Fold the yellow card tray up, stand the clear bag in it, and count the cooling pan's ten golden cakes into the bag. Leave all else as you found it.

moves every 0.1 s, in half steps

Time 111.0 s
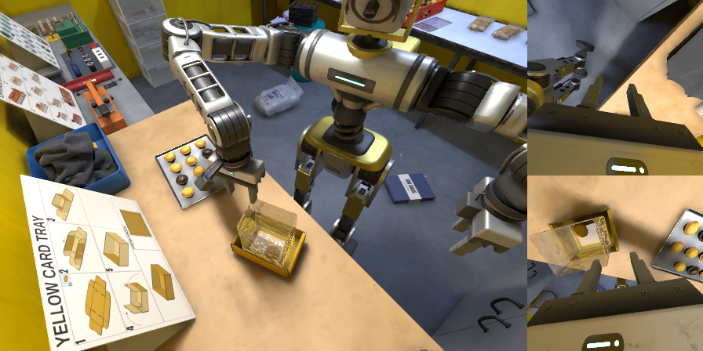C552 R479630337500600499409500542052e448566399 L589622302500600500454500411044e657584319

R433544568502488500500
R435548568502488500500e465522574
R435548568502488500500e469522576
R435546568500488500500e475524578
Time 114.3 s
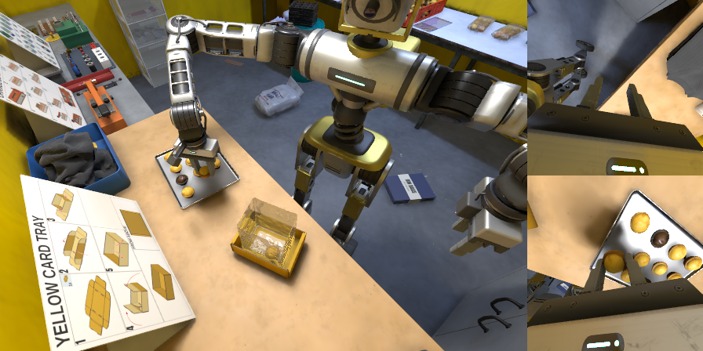C552 R448650371500600500402500521036e437579440 L589622302500600500454500411044e657584319

hold
hold
R524482478500506500500e500484476
R545464455500510500500e502474448
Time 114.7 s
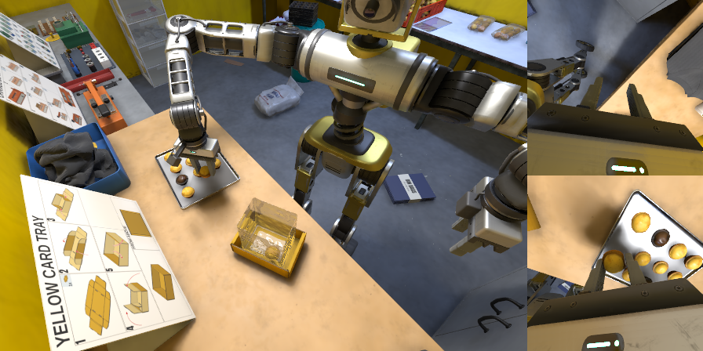C552 R450649369500600500403500523036e437578438 L589622302500600500454500411044e657584319

R558456440500512500500e505470432
R562452436500514500500
R565450434500514500500
R567450434500514500500
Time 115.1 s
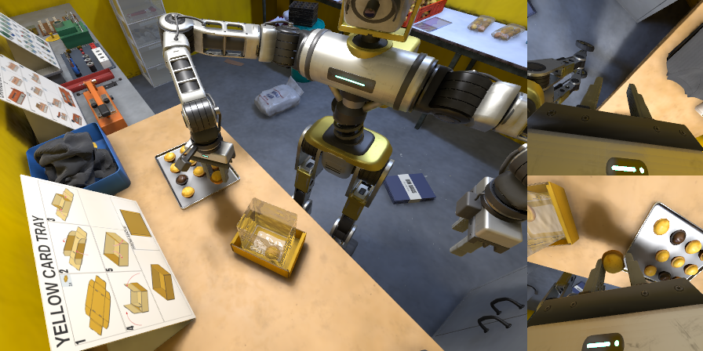C552 R463638355500600501406499533036e439571422 L589622302500600500454500411044e657584319

R567450434500514498500
R567452434500514498500
R569460431498512500500e539470422
R571470429498508500500
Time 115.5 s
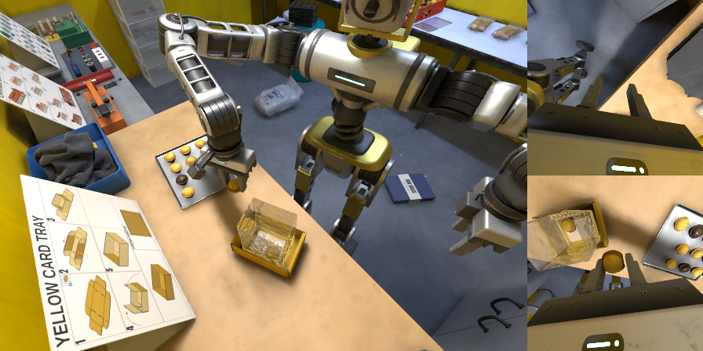C552 R478628340500600500409500543036e446565404 L589622302500600500454500411044e657584319

R573486429500504500500
R571504431500502500500
R556536448
R534568470
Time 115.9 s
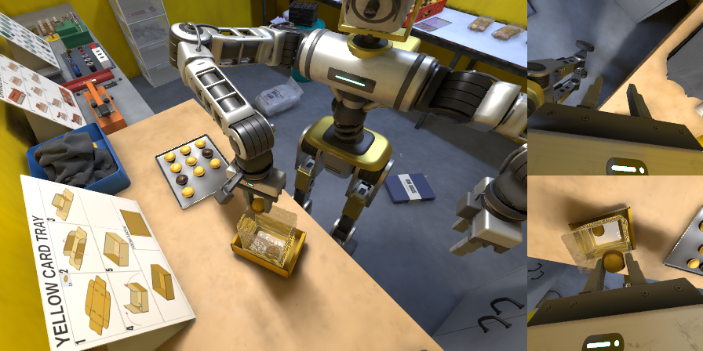C552 R493629326500600501410500545036e457565387 L589622302500600500454500411044e657584319

R513586493
R500590506
R495586512
R495576512
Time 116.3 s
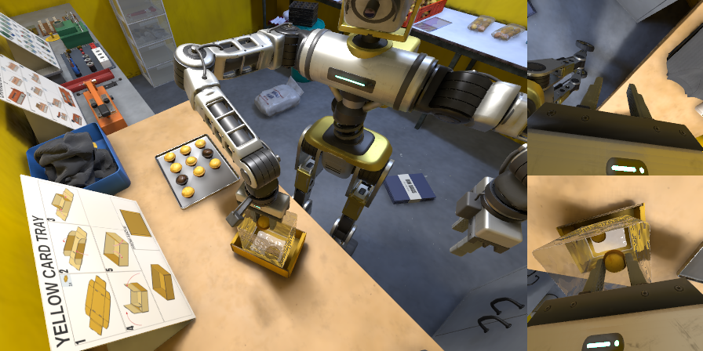C552 R494648326500600500410500544036e456575384 L589622302500600500454500411044e657584319

R497544508
R500514504
hold
hold
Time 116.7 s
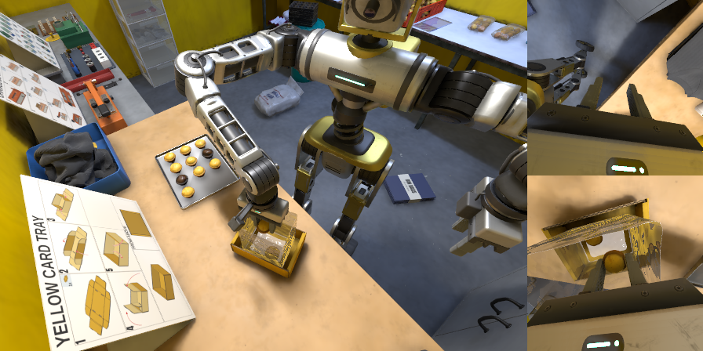C552 R494654327500600500410500544036e456578384 L589622302500600500454500411044e657584319

R498500500500500500516
hold
hold
hold
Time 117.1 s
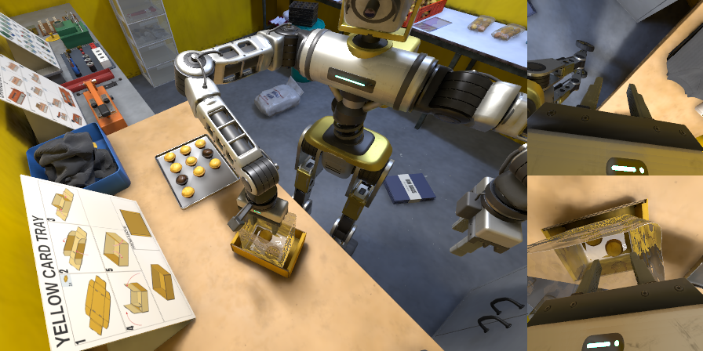C552 R493654327500600500410500544052e456578384 L589622302500600500454500411044e657584319

R500494498
R502466494e504476500
R505432492
R505410490
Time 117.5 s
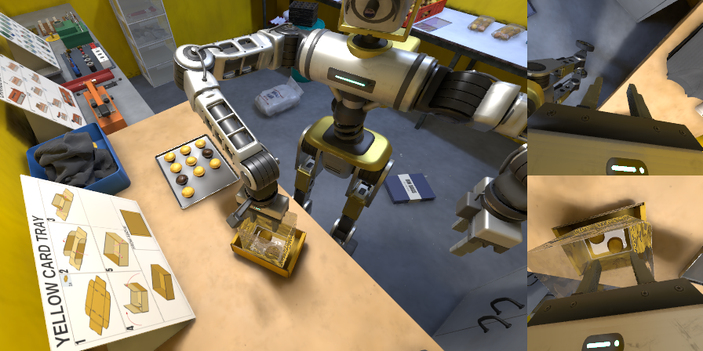C552 R494647326500600500410500544052e456573385 L589622302500600500454501411044e657584319

R501404492
R478414506
R452434525
R431468543
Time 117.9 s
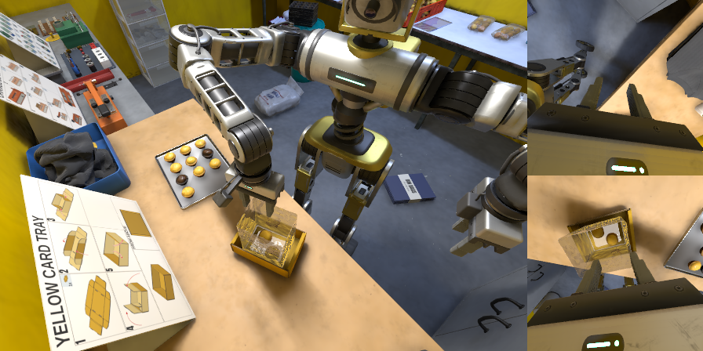C552 R489628327500600500410500544052e454565390 L589622302500600500454501411044e657584319

R418500553500498500500
R416524554500494500500
R418536553502490500500
R418544551502488500500e468520564
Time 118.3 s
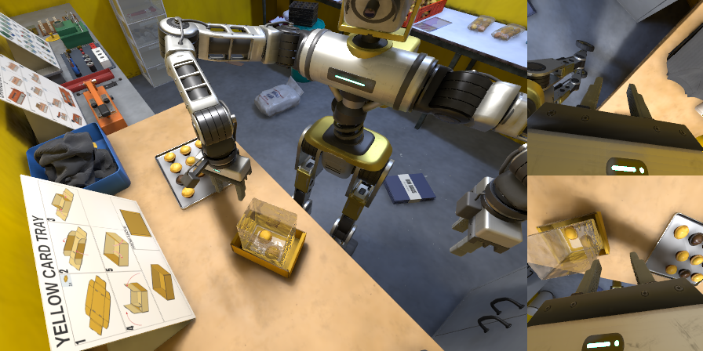C552 R471631339500600500409500541052e445568406 L589622302500600500454500411044e657584319

R420546551500488500500
R420546551500488500500
R420546551500488500500
R420548551500488502500
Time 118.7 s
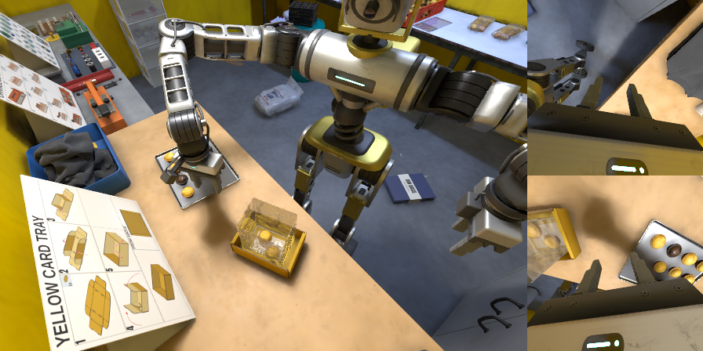C552 R454642351501600500405501532052e439574420 L589622302500600500454500411044e657584319

R420548551500488502500
R423546549500488500500
R425548547500490500500
R439554538500494500500e496518528
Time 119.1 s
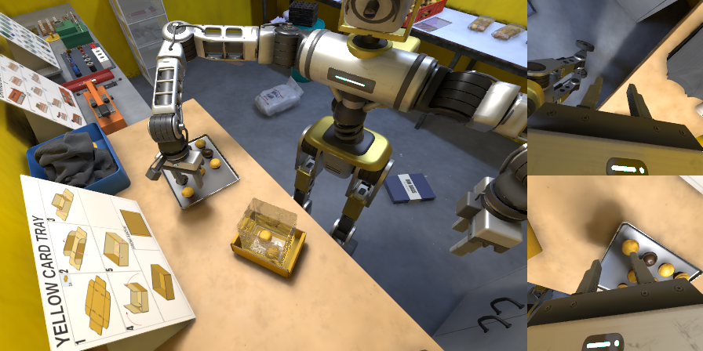C552 R437652362501600500403501523052e437580432 L589622302500600500454500411044e657584319

R458554527
R479534513500498502500
hold
R500500500
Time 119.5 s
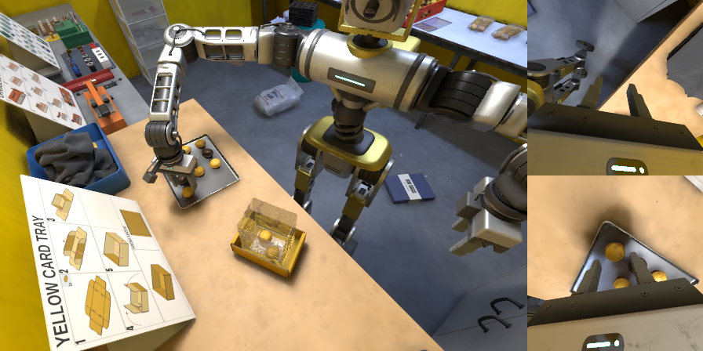C552 R431660366500600500402500521052e437582434 L589622302500600500454500411044e657584319

hold
R500506500
R502538498
R502566496
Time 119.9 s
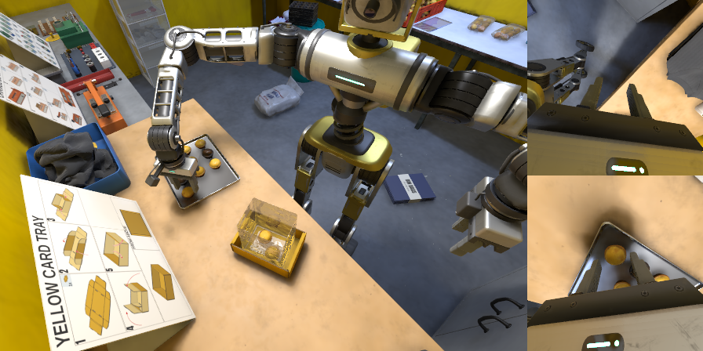C552 R431666365500600500402500521052e437583433 L589622302500600500454500411044e657584319

R500550498
hold
hold
hold
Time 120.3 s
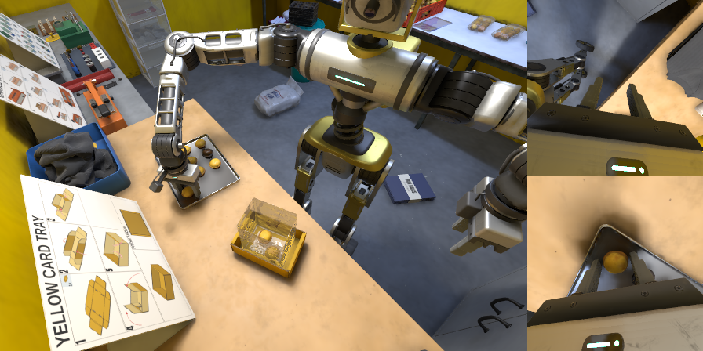C552 R431670365500600500402500521052e437586431 L589622302500600500454500411044e657584319

hold
hold
R500500500500500500484
R500502500
hold
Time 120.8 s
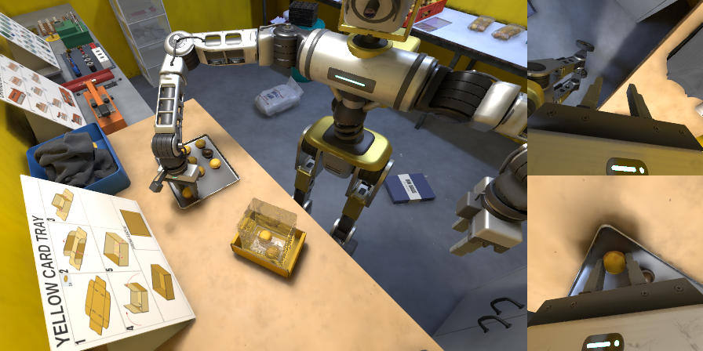C552 R431670365500600500402500521036e437586431 L589622302500600500454500411044e657584319

R500500500
R500496500
R500490500
R500466500
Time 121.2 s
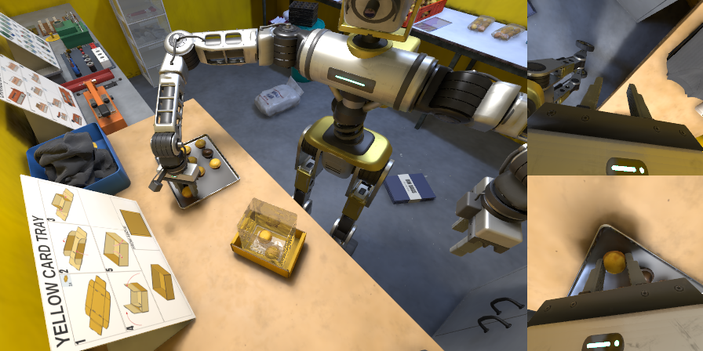C552 R431668365500600500402500521036e437586431 L589622302500600500454501411044e657584319

R502436498
R515416491
R523412486e502462498
R517444489
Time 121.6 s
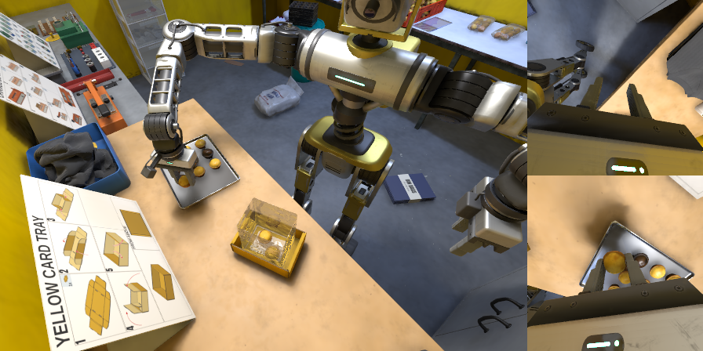C552 R434651363500600499402500521036e437579433 L589622302500600500454500411044e657584319

R506482496
hold
hold
R527486482500504500500
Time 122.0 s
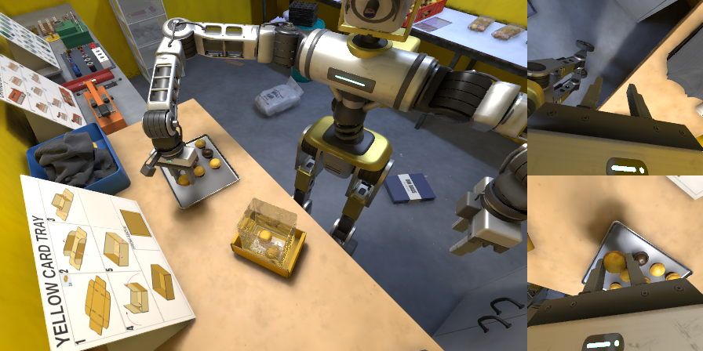C552 R435650363500600500402500522036e437578433 L589622302500600500454500411044e657584319

R555470464500510500500
R571460455500512500500
R575458451500512500500
R578458449500512500500
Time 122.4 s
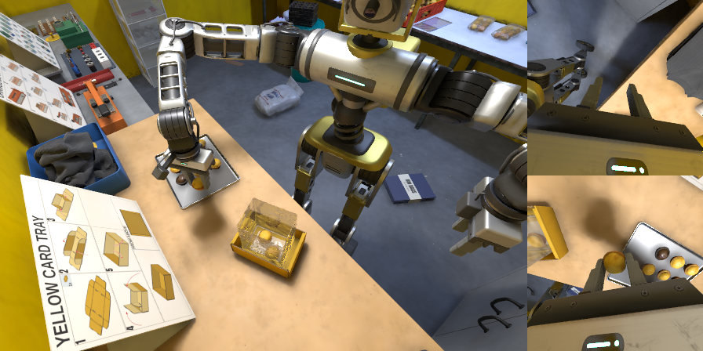C552 R451641352500600500405500531036e438574424 L589622302500600500454500411044e657584319

R580458449500512500500
R580456449500512498500e522468437
R577456451500512498500
R577460451500512500500
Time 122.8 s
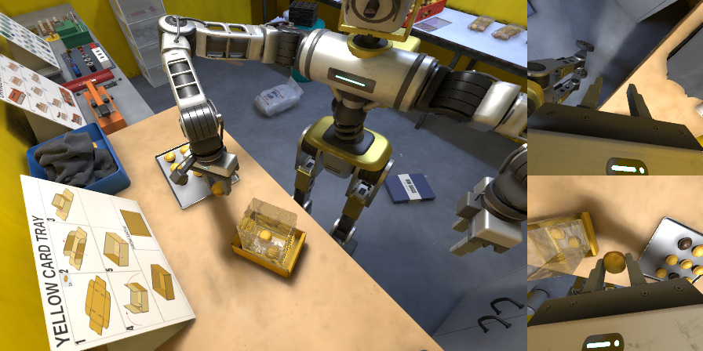C552 R468631341500600500408500539036e443568410 L589622302500600500454500411044e657584319

R580464449500510500500
R582470447500508500500
R584480446500506500500
R586494446
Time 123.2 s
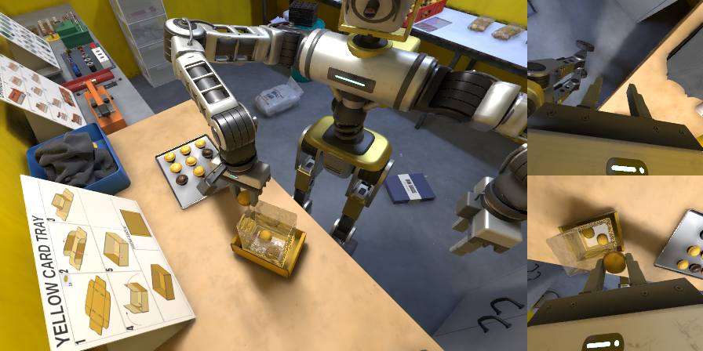C552 R486626329500600500410500545036e452564394 L589622302500600500454500411044e657584319

R582512449
R567542464e540512449
R545568481
R526582494
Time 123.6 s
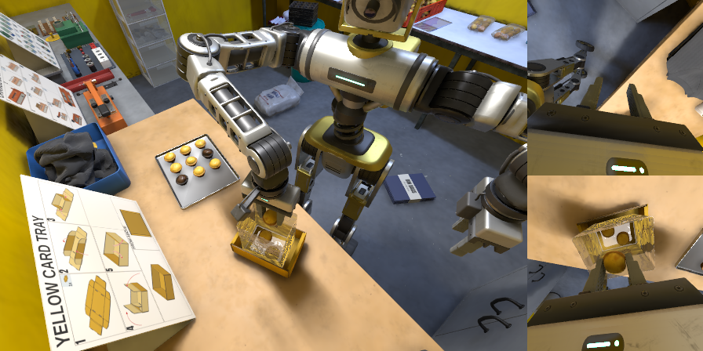C552 R499637322500600501410500545036e461567382 L589622302500600500454500411044e657584319

R516588501
R514584505
R512572505
R506542502
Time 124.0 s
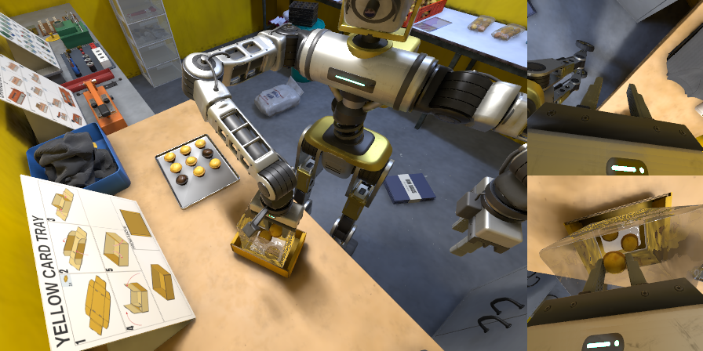C552 R502654323500600501410500544036e462576379 L589622302500600500454500411044e657584319

R500514500
hold
hold
R500498500500500500516
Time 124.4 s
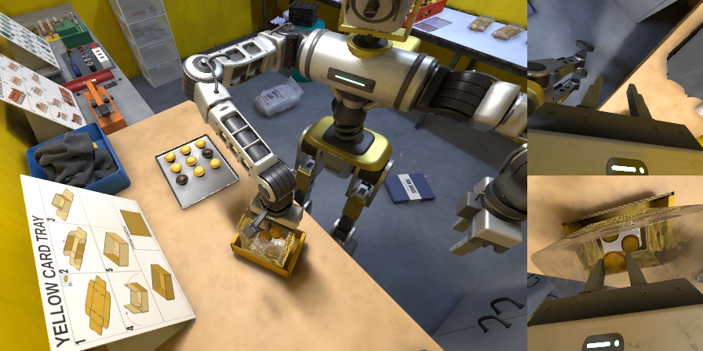C552 R502654323500600500410500544036e462577378 L589622302500600500454500411044e657584319

hold
hold
hold
R500494500
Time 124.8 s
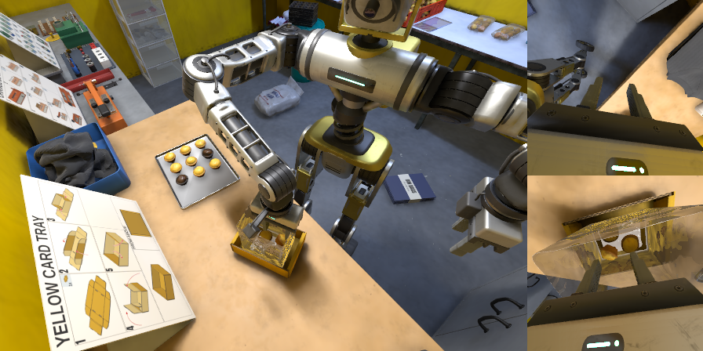C552 R502654323500600500410500544052e462577378 L589622302500600500454500411044e657584319

R496466498
R492434497
R488412497
R484404501
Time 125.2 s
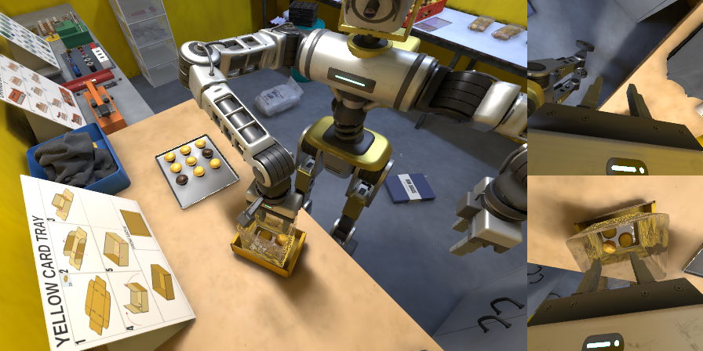C552 R500638322500600500410500544052e461571381 L589622302500600500454500411044e657584319

R473414520
R461434545
R449466569
R444496582500498500500e446488581
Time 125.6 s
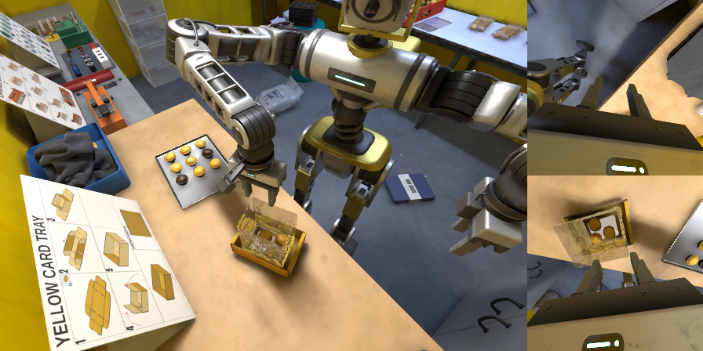C552 R490627334500600500410500544052e454564392 L589622302500600500454501411044e657584319

R444520584500496500500
R444530582502492500500
R444536582502490500500
R444540580502490500500
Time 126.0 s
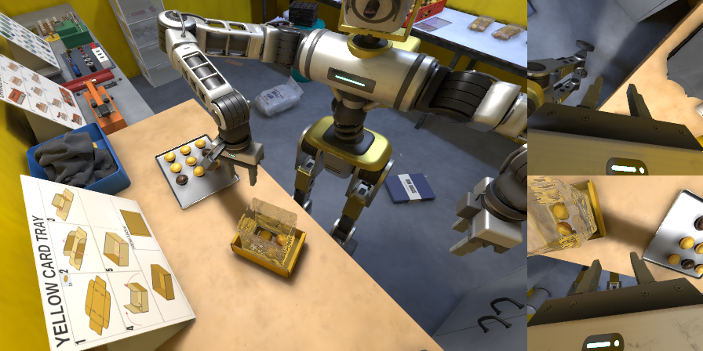C552 R478634352500600500408500539052e443566411 L589622302500600501454501411044e657584319

R444542580502490500500
R444540580500490500500
R444538580500490500500e485526597
R446540581502490500500e493526596
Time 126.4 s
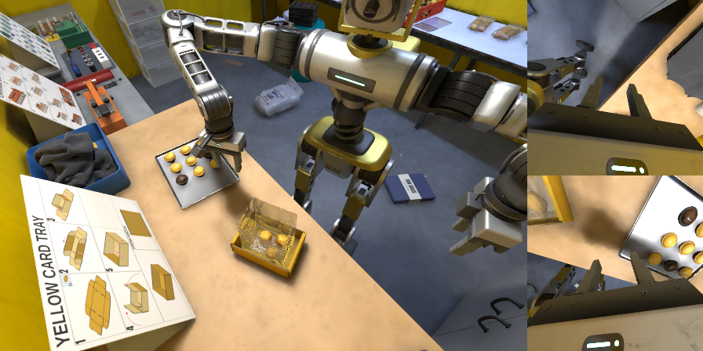C552 R466643370500600500405500531052e438573433 L589622302500600501454501411044e657584319

R447540579502490500500e499532598
R444540580500490500500e509536601
R444540580500490500500
R449540577500490500500
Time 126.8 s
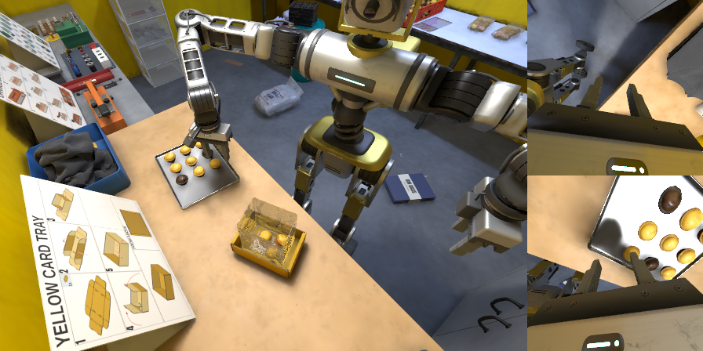C552 R455651388501600500403501524052e440580455 L589622302500600500454500411044e657584319

R460548561
R471554542502498502500
R485536521
hold
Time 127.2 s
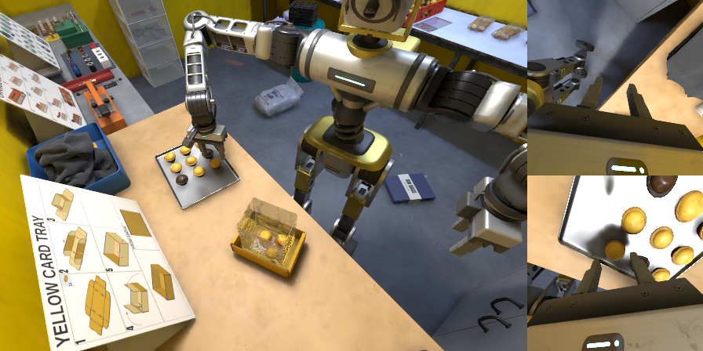C552 R450660396500600500402500522052e444585465 L589622302500600500454501411044e657584319

R500500500500500500500
hold
hold
R500536494
R501568492
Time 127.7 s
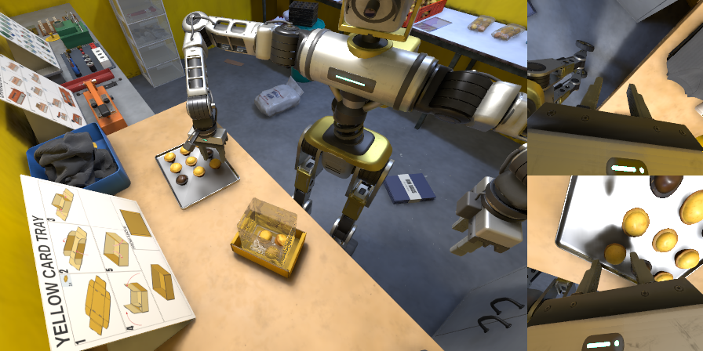C552 R450666395500600500402500522052e443585464 L589622302500600500454500411044e657584319

R500552496
hold
R500500500
hold
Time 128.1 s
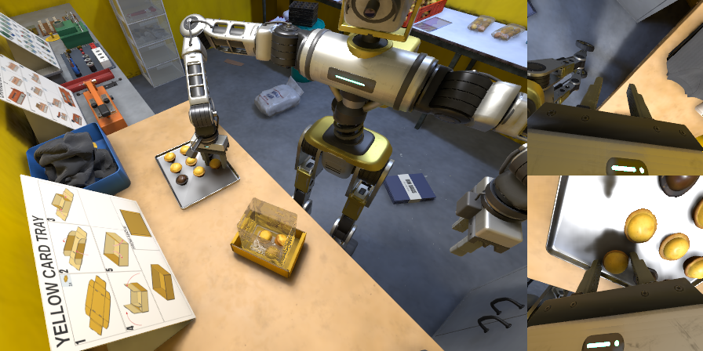C552 R450670395500600500402500522052e442586461 L589622302500600500454500411044e657584319

R500500500500500500484
R500500500
hold
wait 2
R500498500
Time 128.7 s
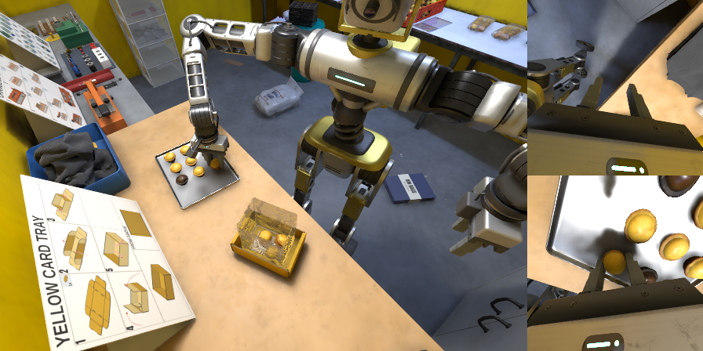C552 R450670395500600500402500522036e442586461 L589622302500600500454500411044e657584319

R500490500
R500464500
R502436498
R509416487
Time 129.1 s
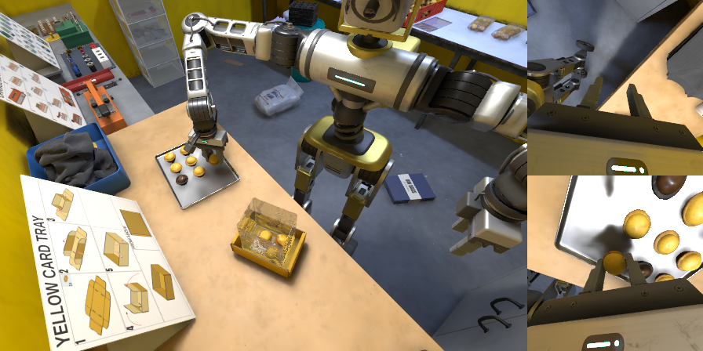C552 R450662395500600500402500522036e443585463 L589622302500600500454500411044e657584319

R516414477
R511446483
R504482494
hold
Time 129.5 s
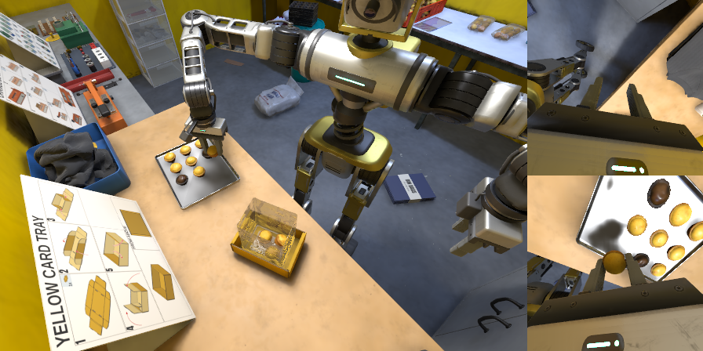C552 R452650392500600500402500522036e443583462 L589622302500600500454501411044e657584319

hold
R518486469500504500500
R536472438500508500500
R547464421500510500500
